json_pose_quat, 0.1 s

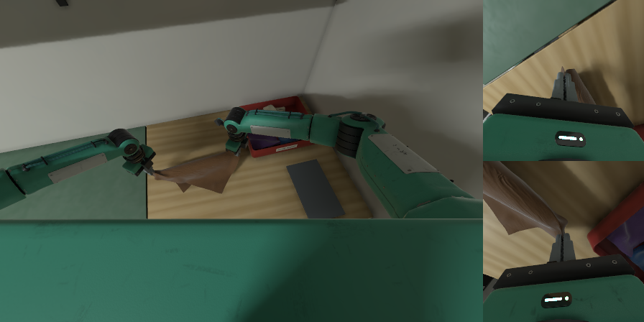R 575 19 103, 0 0 -100, 90 -44 0, 3. L 481 382 103, -1 -1 -100, 90 -44 0, 2. Base. Head 0 60. Camera 123 2 816, 50 0 -87, 0 -100 0
{"right": {"position": [0.575, 0.019, 0.103], "rotation": [0.001, -0.849, -0.529, 0.000], "gripper": 0.003}, "left": {"position": [0.481, 0.382, 0.103], "rotation": [0.001, 0.847, 0.531, -0.004], "gripper": 0.002}, "base": [0.000, 0.000, 0.000], "head": [-0.001, 1.046]}

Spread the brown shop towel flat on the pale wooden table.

{"right": {"position": [0.590, 0.023, 0.088], "rotation": [0.000, -0.849, -0.529, -0.002], "gripper": 0.004}, "left": {"position": [0.496, 0.386, 0.086], "rotation": [0.001, 0.847, 0.531, -0.002], "gripper": 0.000}, "head": [0.001, 1.046]}
